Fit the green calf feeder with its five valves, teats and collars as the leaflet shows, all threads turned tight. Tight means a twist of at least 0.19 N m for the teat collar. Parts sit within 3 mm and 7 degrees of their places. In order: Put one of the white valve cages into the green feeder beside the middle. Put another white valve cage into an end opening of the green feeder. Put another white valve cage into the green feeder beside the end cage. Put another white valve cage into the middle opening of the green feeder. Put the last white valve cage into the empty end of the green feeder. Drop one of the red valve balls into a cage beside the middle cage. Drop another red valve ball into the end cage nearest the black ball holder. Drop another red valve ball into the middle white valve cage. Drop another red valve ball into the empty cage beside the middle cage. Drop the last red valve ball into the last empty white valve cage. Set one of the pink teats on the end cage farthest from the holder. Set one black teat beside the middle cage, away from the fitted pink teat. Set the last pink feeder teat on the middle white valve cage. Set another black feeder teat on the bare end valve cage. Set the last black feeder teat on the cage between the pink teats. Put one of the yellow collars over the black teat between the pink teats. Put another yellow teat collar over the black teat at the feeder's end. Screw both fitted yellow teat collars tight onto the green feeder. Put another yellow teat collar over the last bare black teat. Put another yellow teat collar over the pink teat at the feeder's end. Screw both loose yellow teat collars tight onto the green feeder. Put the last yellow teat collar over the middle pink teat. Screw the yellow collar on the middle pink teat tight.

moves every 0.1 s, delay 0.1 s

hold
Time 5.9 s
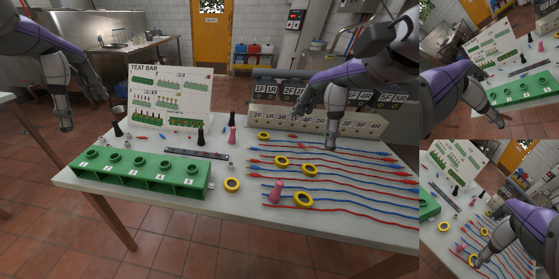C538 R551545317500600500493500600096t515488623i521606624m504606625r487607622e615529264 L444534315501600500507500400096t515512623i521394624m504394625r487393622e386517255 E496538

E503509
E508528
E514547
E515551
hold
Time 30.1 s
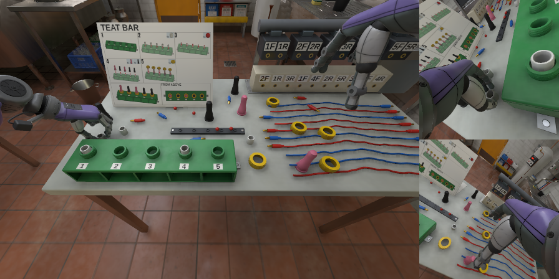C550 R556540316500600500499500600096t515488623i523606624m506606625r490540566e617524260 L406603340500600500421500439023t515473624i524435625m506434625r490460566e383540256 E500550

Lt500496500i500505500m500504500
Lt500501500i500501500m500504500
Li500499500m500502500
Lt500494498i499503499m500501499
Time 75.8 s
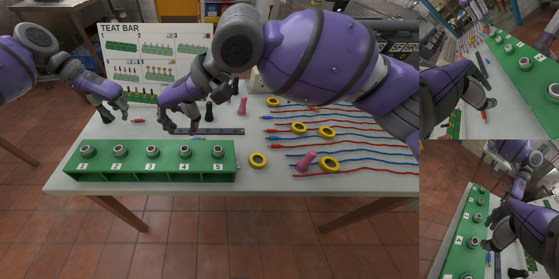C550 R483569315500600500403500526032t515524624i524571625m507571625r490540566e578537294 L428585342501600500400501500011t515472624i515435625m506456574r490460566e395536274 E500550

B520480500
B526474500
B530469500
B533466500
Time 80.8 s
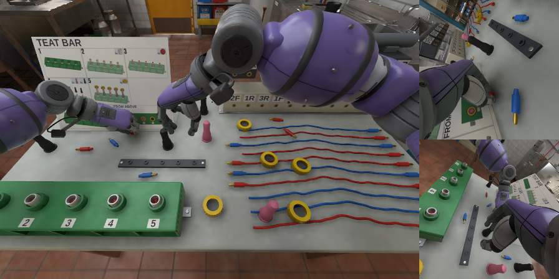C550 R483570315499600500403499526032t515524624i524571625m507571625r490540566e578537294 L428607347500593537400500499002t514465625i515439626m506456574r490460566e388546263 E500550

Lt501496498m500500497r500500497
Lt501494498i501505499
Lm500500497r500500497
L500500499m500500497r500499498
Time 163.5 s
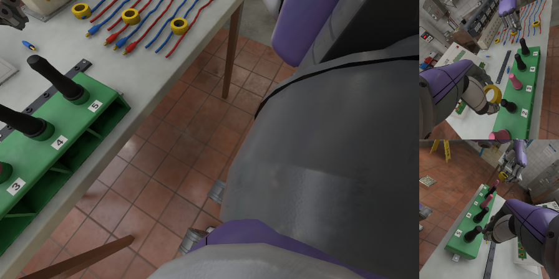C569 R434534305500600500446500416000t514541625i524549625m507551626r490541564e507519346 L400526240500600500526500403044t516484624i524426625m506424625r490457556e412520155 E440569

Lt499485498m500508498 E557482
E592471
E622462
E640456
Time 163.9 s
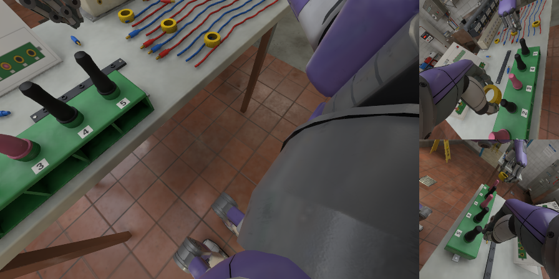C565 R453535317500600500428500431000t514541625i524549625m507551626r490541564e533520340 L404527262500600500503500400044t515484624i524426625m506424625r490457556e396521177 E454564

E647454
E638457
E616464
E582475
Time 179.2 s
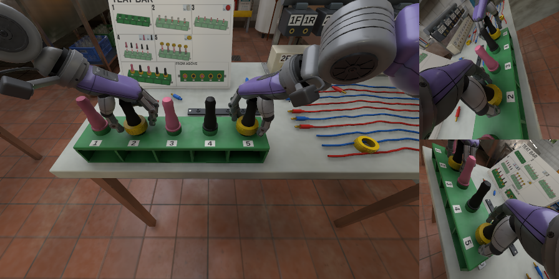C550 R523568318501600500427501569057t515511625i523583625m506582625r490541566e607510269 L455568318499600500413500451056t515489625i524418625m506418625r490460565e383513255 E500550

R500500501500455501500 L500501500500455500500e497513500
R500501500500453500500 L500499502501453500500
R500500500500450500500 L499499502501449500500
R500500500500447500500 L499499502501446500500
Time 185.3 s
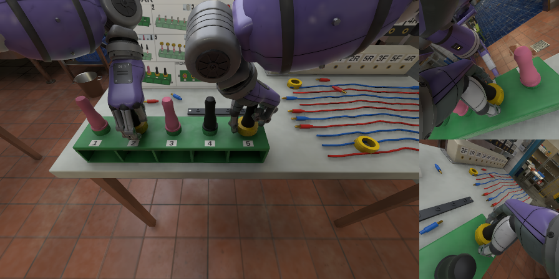C550 R523569318500600500587500549056t515510625i524581626m506581625r490541559e569497290 L455569318499600500480499598055t516489625i524419625m506419625r490458559e411515286 E500550

R499500500500442501500r500499504e553516481 L500500499500441499500r500501504
R500499500500442501500r500499503 L500500500500441500500r500502504
R501500500500443500500r500500502 L500499500500442500500e464499461
R500500500500442500500 L500500500501441500500
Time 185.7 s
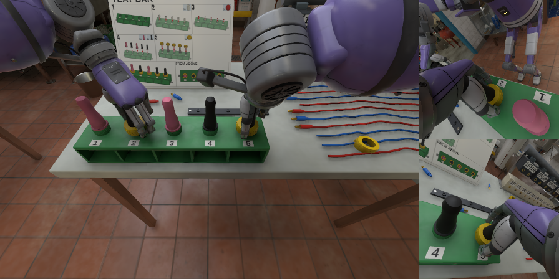C550 R523569318500600500524500597056t515511624i524582626m506582625r490540565e589501282 L455569318499600500415499552056t516489625i524418625m506418625r490459565e396516274 E500550

R500500500500444501500e539515470 L500500500501444499500e473495460
R500500500500449501500 L500500500501449499500
R501499501500455501500 L500499500501455499500
R500500501500458501500 L500500500500457499500
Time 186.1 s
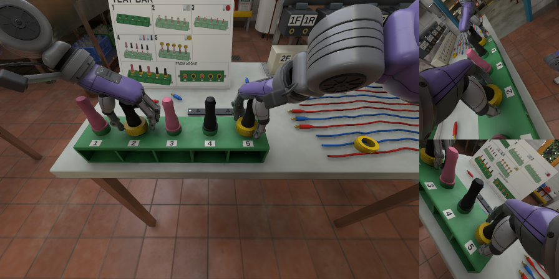C550 R522569318501600500448501586056t515511624i524582626m506582625r490540566e605507271 L455569318499600500403499476056t516489625i524418625m506418625r490460566e385515259 E500550

R500499502500458501500 L500500500500457499500
R500500501500458501500e502529507 L500500500500458500500e496503493
R500500500500455500500e496537514 L500500501500456500500e499511502
R501502499500453500500 L500500502501453500500e502516511
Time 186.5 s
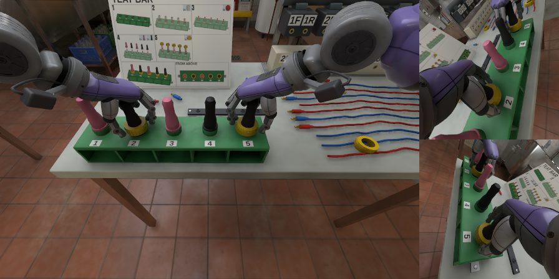C550 R522568318500600500409500542056t515511624i524582626m506582625r490540566e607514271 L455569318500600499433499426056t516489625i524418625m506418625r490460566e382514253 E500550

R500501500500450500500 L500499502501450500500
R500500500500446500500 L499499501501446500500
R499500500500442500500 L500499501501442500500
R500500500500441500500e457504533 L500500501501441500500e538483547
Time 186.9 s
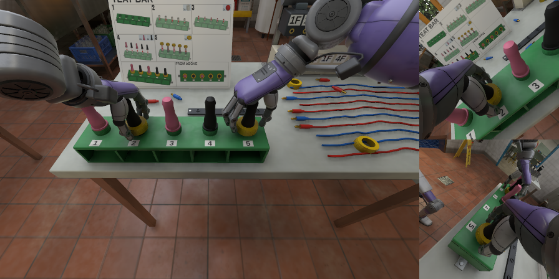C550 R523569318500600499403500474056t515511624i524582626m506582625r490540566e600523280 L455569318500600499496499400056t516489625i524418625m506418625r490460566e386517260 E500550

R500501500500442500500e454496529 L500500501500441500500e544481544
R500500500501442499500 L499500500500442501500e547473538
R500500499501442499500e454491521 L499500499499442501500e550470531
R500500500501441499500e456479516 L499499500499441501500e547470524
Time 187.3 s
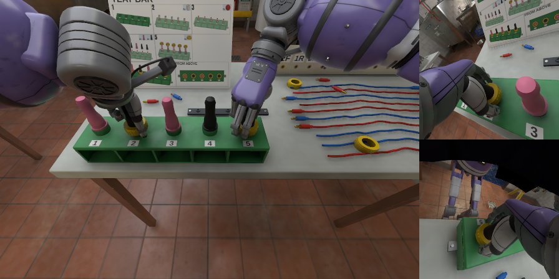C550 R523568318499600499454499411056t515511624i524582626m506582625r490540566e582523291 L455569318501600500571499429056t516489625i524418625m506418625r490460566e402510278 E500550

R500500500501451498500e465473509 L500499500500451501500e536479516
R500500501501474498500 L500499499500474501500
R501500500
hold
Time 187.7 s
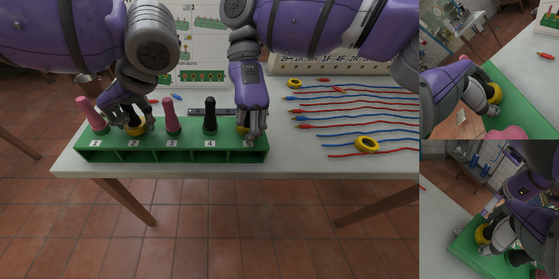C550 R522569318500600499516499401056t515511624i524582626m506582625r490540566e569516296 L455569318500600500599500486056t516489625i524418625m506418625r490460566e416501285 E500550

L500500500500500500500
hold
R500500500500500500500
Rt500505500i500495500m500495500 Lt499495500i500505500m500505500
Re498493500
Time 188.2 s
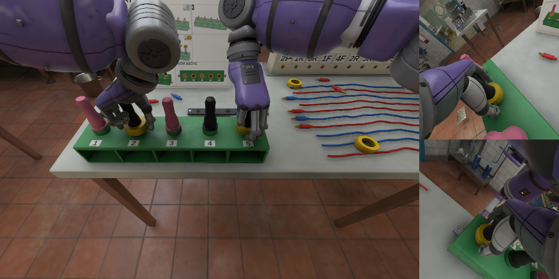C550 R523569318500600500517500401056t515511625i524582626m506582625r490540566e569516296 L455569318500600500599500486056t515489625i524418625m506418625r490460566e416501285 E500550

Rt500505500i500495500m500495500 Lt500495500i500505500m500505500
Rt500499500i500494500m500495500e498493500 Lt500496500i499500500m500499500
R500500500i500494500m500495500 Lt500501500i500499500
Ri500497500m501500500 Lt501493499i500505499m500504499r500499499
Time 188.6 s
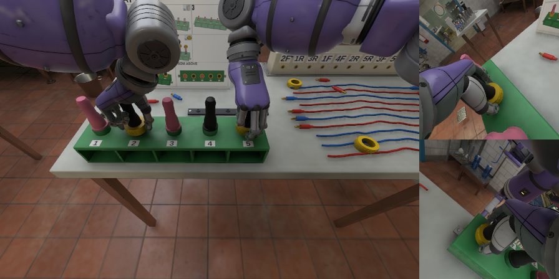C550 R523569318500600500517499401048t515513625i524575626m506576625r490540566e568514296 L455569318500600500599500486048t515484625i524421626m506421625r490460566e416502285 E500550

R500500500500510500500t500509499i499496499m500497499r500500499 L500501501500510500500t501484497i499510499m500509498r500500497
R500500501500532500500t501518498i499492498m500493498r500500497 L500500501500531500500t502477495i499513498m499512497
R500500501500550500500t502524495i498488497m499489496e533502489 L500500501500550500500r500500497e471496479
R500500500500558500500t502522496m500489497r500500497 L500500501500558500500t502477495i499513498m500512498r500500497
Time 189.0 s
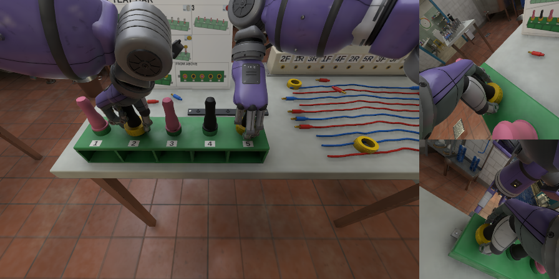C550 R523569318500600500488500401044t515515624i524574625m506575625r490540564e571515295 L455569318500600500591500459044t515482624i524423625m506423625r490460563e413502283 E500550

R500500500500558500500t502523495i498486497m500487496r500500497e545498478 L501500500500558500500r500500497e455516468
R500500501500559501500m500487497 L501500500499558500500r500500497
R500500501500559501500r500500497e546492468 L501500500499559500500
R501499501501558500500 L502501500500558500500m500512497r500499497e459529457
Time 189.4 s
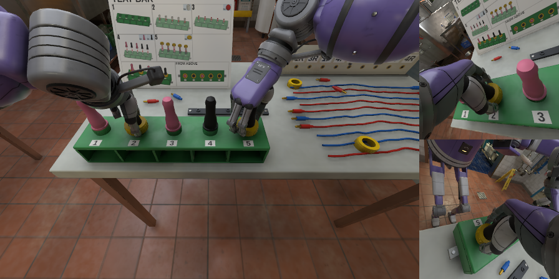C550 R522569318500600499420500441044t515516624i524574625m506575625r490540561e589514287 L455569318500600499533499406044t514482624i524423625m506423625r490460559e396506270 E500550

R501499501501557500500r500501497 L502501500500557500500
R501500502501553501500e525481470 L501501500500553500500
R502500502500547501500 L502501499499548499500r500499499
R502499501500543500500r500501499 L502501499499544499500
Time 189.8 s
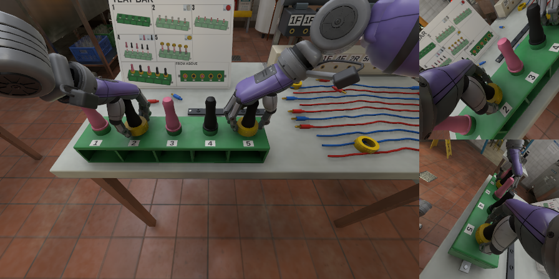C550 R522569318500600499401500513044t515516624i524574625m506575625r490541557e603508274 L455569318499600500458500409044t514483624i524424625m506423625r490459557e383515255 E500550

R502499501501539500500e500474486 L502501499499539499500
R502500500501536500500e498483492 L503500499499535500500i499511498r499499499
R502500500500536500500r500501499e499496498 L503500499499536500500e505508512
R502500500500537499500e501508504 L503501499499538500500e507513517
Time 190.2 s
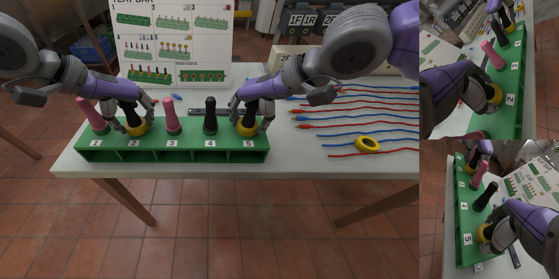C550 R522569318499600499422500563044t515516624i524574625m506575625r490542557e604499268 L455569318500600500417500444044t514483624i524424625m506424625r490458556e382518253 E500550

R502499500500539499500e499515510 L502501498499540500500
R502499500501545499500e489515519 L502501498499545500500
R502499500501552500500 L502501498499552501500
R502499500501556500500 L502500498499556501500
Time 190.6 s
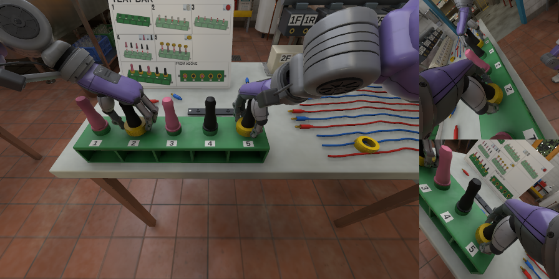C550 R522569318499600499471500596044t515516624i524574625m506575625r490543556e602503272 L455569318500600501400500500044t515483624i524424625m506424625r489457555e386521261 E500550

R502499500500558499500e451486532 L502500498498559501500
R502499500500559499500 L502501498498560501500e539497540
R502499499500559499500t504523496m499486496e446489525 L502500498499559501500
R503499498499560499500t508523496e448491520 L502500498499560501500e540495531
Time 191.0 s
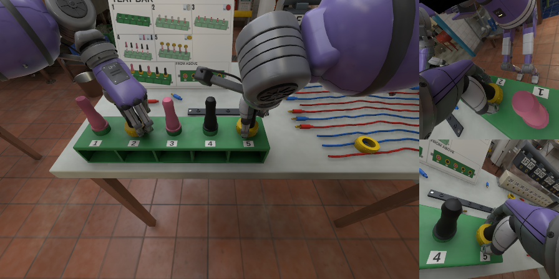C550 R522569318498600501548500588043t510516624i525573625m507575626r490543556e585500284 L455569318501600501431500572044t515483624i524424625m506424625r489457555e398522277 E500550

R503499498499560498500t513523496 L501500498499560501500e539489527
R501499498500545499500t516523496 L501500498499545502500e529484517
R498499499500524499500t520523496 L500499498499523502500t497476495m500508498
R497499502t522522496i497486497m499492497
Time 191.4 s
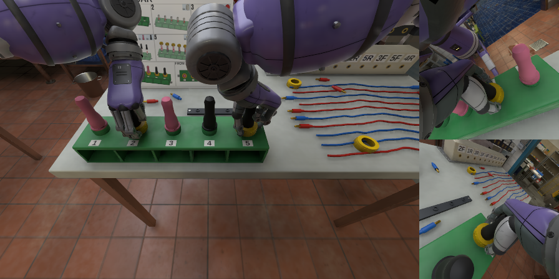C550 R523569317500600500593500537038t503518623i525573625m506571625r490543556e568499291 L455570318501600501493499600044t521484625i523424625m506426625r489457555e411518287 E500550

Lt493476494m501507498
Rt519521496 Lt496477495
Rt511509500i498493499m500496499 L500500499t496489498i500505499m500503499
Rt500499500i500499500m501500500 Lt501500500i500499500m499500500e502494500
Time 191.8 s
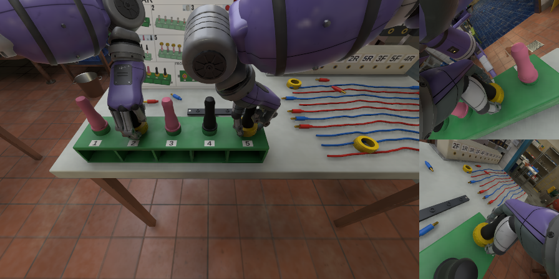C550 R523569317501600500594499535038t503519623i525573625m506571624r490543556e567499292 L455570318501600501495499600044t520484625i523424625m506426625r489457555e412517287 E500550

Ri500501500m501501500 Lt500501500m500499500
Rt502498500i500501500m500501500 Lt500501500i500498500m500498500e502492500
Rt502498501i500502500m500501500 Lt500501500i500498500m500498500
Rt502497501i500502500m500502500 Lt500502500i500496500m500496500
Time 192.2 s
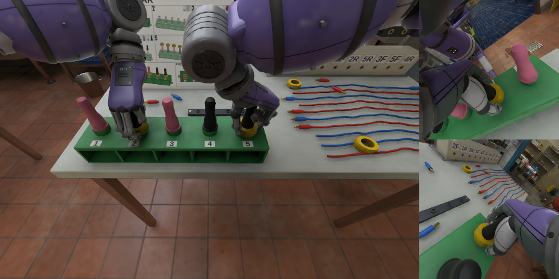C550 R523570318500600501594499533044t502517623i525576626m506574625r490543556e567499292 L455570318500600500496500600049t521487625i523423625m505424625r489457555e413516288 E500550

Rt507492501i499509500m500509500r500498504 L500500500500486500500t497503500i500496500m500494500r500502504
Rt510493501i499507500m500511500r500497506 L500500500500464500500t496502500m501495500r501503506e480501489
R500492500500497500500t509496501m500507500r500497507 L499500500500447500500t496500500r501502508
R500480500500493500500m500502500r500499506 L499500499500443500500
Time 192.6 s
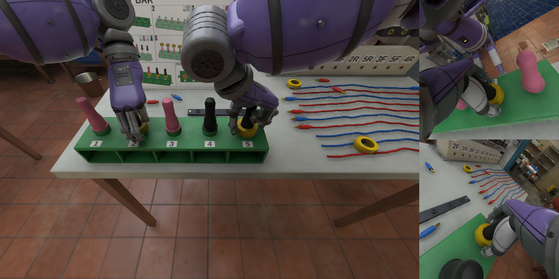C550 R523570318500600500594500534060t510509624i524583626m506584625r490540561e567499292 L455570318500600500464500593056t518489625i523419625m506418625r490460560e410516285 E500550

R500470500500489500500t503501500m500499500 L500500499500442500500t498499500r500500504
R500465500500487500500e506491493 L501499500501441500500e461500463
R500463500500486500500e511482486 L500499500501442499500
R501462500500486500500r500500501e511478483 L500500500501441499500e467497458
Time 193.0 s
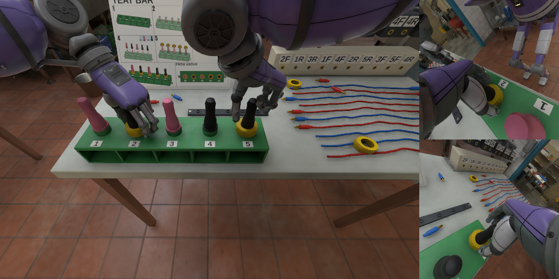C550 R523558318500600501588499548059t514510624i524584626m506584625r490540565e570495289 L455570318499600500408499538056t515489625i523418625m506418625r490460565e395517273 E500550

R509467499500485500500 L500500500501443499500
R521478500500485500500 L501498500501447499500r500500501
R533491501500485500500 L501499500501457499500e488493476
R543501501500483500500 L501499500500474499500
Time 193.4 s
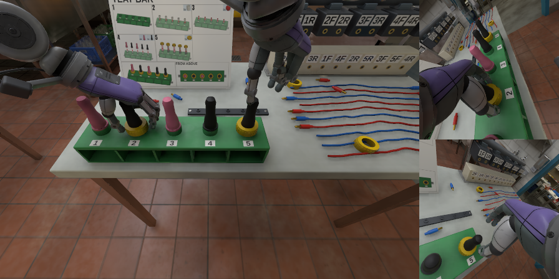C550 R528545318500600501576500565059t515510624i524584626m506584625r490540566e579488282 L455570318499600500407499463056t515489625i523418625m506418625r490460566e385515258 E500550

R551509500500481500500e561528471
R553514500500480500500e561538466
R554515501500480500500e558545460
R553516500500480500500e551546454
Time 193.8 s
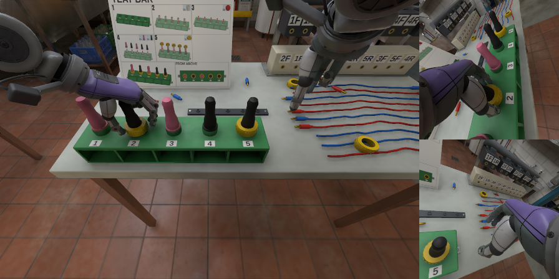C550 R548549318499600501555500583059t515510624i524584626m506584625r490540566e602498270 L455569318500600500414500449056t515489625i523418625m506418625r490460566e383513254 E500550

R554517500500480500500e545547448
R554517500500480499500
R554516500500480499500 L500501500500500500500
R554516500500479499500 L500500500
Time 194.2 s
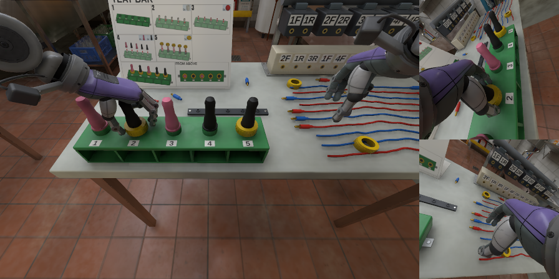C550 R570556319500600500530500595059t515510624i524584626m506584625r490540566e620516250 L455569318500600500414500450056t515489625i523418625m506418625r490460566e383514255 E500550

R553517499500479500500
R553519500500479500500
R551521500500480500500
R550524500500480499500
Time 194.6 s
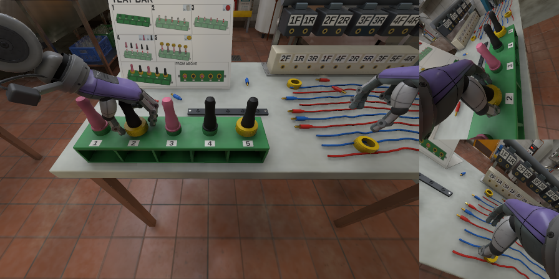C550 R592563319499600500501500600059t515510624i524584626m506584625r490540566e626525230 L456569318500600500414500450056t515489625i523418625m506418625r490460566e383514255 E500550

R543525500501482499500
R531525500501485500500
R519521500500489500500
R508512500500494499500
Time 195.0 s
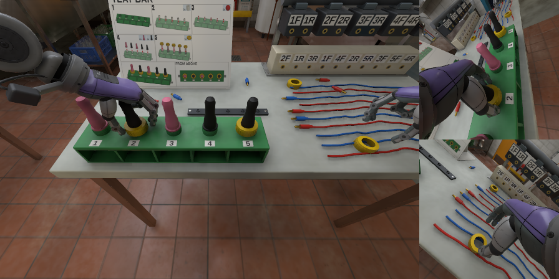C550 R607573319499600500477499597059t515510624i524584626m506584625r490540566e627528223 L455569318500600500414500450056t515489625i523418625m506418625r490460566e383514255 E500550

hold
hold
R499500500
hold
R499503500 Lt500496500i500504501m500503501
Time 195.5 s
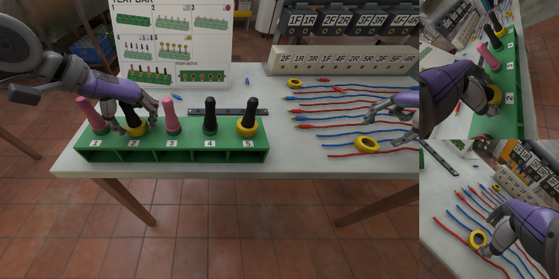C550 R609575319500600500474499597059t515510624i524584626m506584625r490540566e627528223 L456569318500600500414500450056t515489625i523418625m506418625r490460566e383514255 E500550

R499512500 Lt500495500i500505501m500505501
R499520500499500500500 Li500505500m500505500e499505500
R499523500 Lt500501500i500506500m500506500
R500522500 Li500506500m500506500
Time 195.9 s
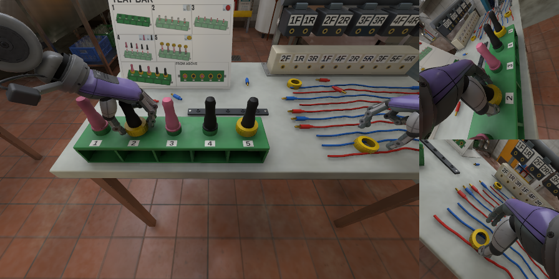C550 R608579319500600500474500597059t515510624i524584626m506584625r490540566e627529223 L455569318500600500414500450049t515486625i523423626m506422626r490460566e383514255 E500550

R500518500 Li500506500m500500499
R500514499 L500500500500506500500t500492499i500503499m500502499r500500499e500505502
L499501500500524500500t501482497i499505498m500506498r500500497e503516512
Re499501499 L499501500500541500500t501475495i499510497m500511497
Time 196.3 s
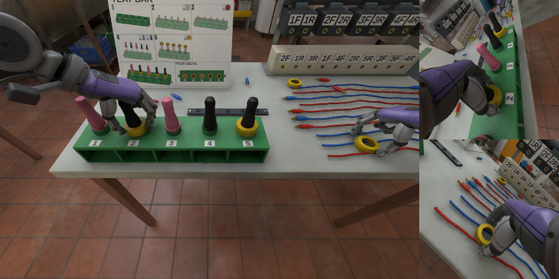C550 R608587319500600500474500597059t515510624i524584626m506584625r490540566e627529224 L456569318500600500412500452047t516488625i524427626m506424625r490460566e383515255 E500550

R500500501 L500500500500552500500t498477496i499512498r500500497
L500500501500556500500t494477496i499512498m500513497r500500497
L501500501499558500500t490479496i499512498r500500497
L500500501500560500500t487478495r500500497e536500541
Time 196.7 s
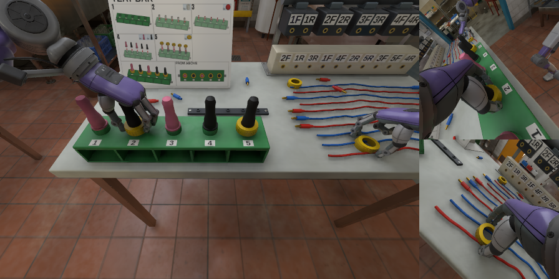C550 R608587319500600500474500597059t515510624i524584626m506584625r490540566e627529224 L455569317500600500401500515041t524483624i523427625m505426625r490460562e389520266 E500550

L500499502500560500500t482480495r500499497e539494538
L502499505500560500500t489482496m501510497r500499497e543492537
L504499506500560500500e543495533
L506498506501558500500t485485497i499511498m500514497r500499498e539486525
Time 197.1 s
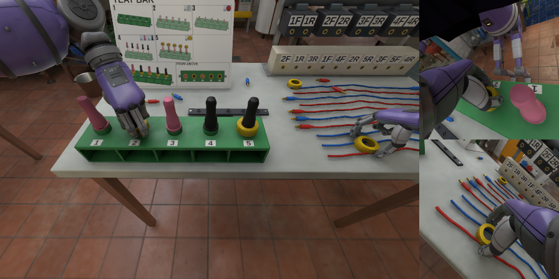C550 R608587319500600500474500597059t515510624i524584626m506584625r490540566e627529224 L454570316500600499444501583026t533471622i523433625m506428625r490459558e403520281 E500550

L505498506501539501500e527486515
L506499506501518501500t481496500i499512497m500514496r500499499e515490507
Le508497504
hold
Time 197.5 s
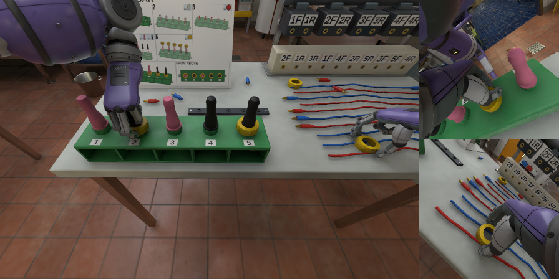C550 R608587319500600500474500597059t515510624i524584626m506584625r490540566e627529224 L454569316500600498495502600009t538457618i523435625m505432625r490458556e412517287 E500550

hold
hold
hold
R502502502
R503502503
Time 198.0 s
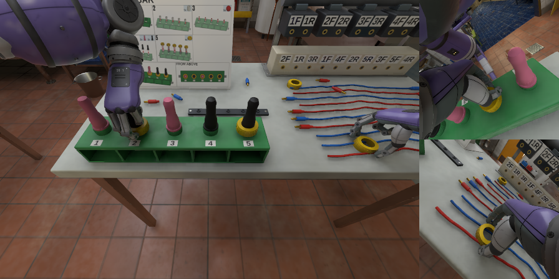C550 R608587319500600500474500597059t515510624i524584626m506584625r490540566e627529224 L454570317500600498495502600008t538457618i523435625m505432625r490458556e413517287 E500550

hold
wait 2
Rt500505500i500496500m500496500 Lt482500502i499510498m500512497r500499500
Rm500495500 Lt481510505i500501500m501503499r500500503e505492502
Rt500505500i500495500m500495500 Lt479525507i500488501m501490500r500501505
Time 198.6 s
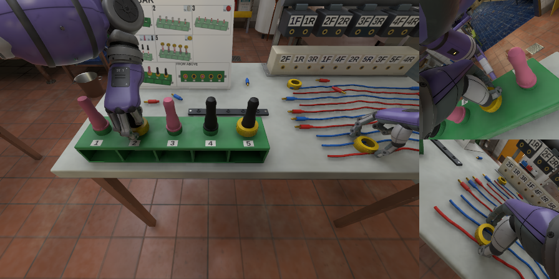C550 R609587320500600500474500597057t515511624i524583626m506583625r490540566e627529225 L454570317500600498495502600008t538457618i523435625m505432625r490458556e413517287 E500550

Rt500504500i500495500m500495500 L507499506502501500500t478532506i500485500m501485500r500503507e506491501
Rt500504500i500494500m500495500 Lt476537506i500483500m500485500r500502507e506492502
Rt500499500i499497500m500495500 Lt472542505i500491500m500493500
Rt501503500m500499500 Lt469546504i500496500
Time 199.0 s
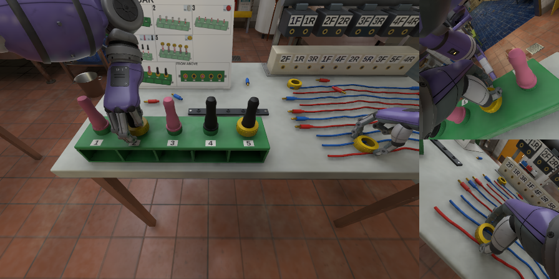C550 R609587320500600500474500597047t515515624i524577626m506577625r490540566e627529225 L454570316500600499495501600025t538459618i524420626m506418625r490460564e413515287 E500550

Rt501510499i499496499m500498499r500501498 L508500508501500499500t465552501
Rt501516498i500494499m500496499r500500497 L508496509501494499500t462554499
Rt501515498i500493499m500495499r500500497 L502501503500500500500t459551497i500501500
Rt501516497i499491498m500493498r500500497 Lt469525493
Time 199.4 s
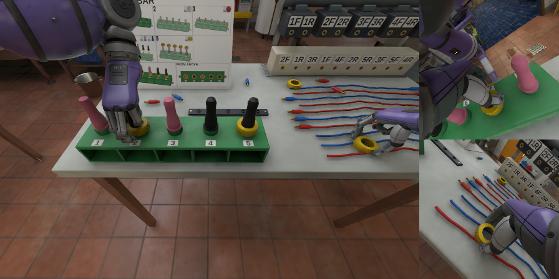C550 R609587320500600500474500597046t515516624i524577626m506576625r490540564e627529225 L454568317501600500490500600057t527488625i524416626m506416625r490460566e412514287 E500550

Rr500500497 Lt505489503
Rt501515498i499491499r500500497 Lt515480506
Rr500500497 Lt514483505
Lt508488501
